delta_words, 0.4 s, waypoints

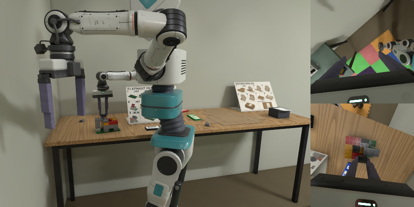R -354 367 1436, 0 100 0, -91 0 -42, 31. L -255 165 605, 0 100 0, 27 0 96, 128. Base. Camera 1257, 0 20 98, 100 -1 0

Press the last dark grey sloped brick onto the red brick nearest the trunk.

R right 1 down 14 near 1 tipaway 0 close 31
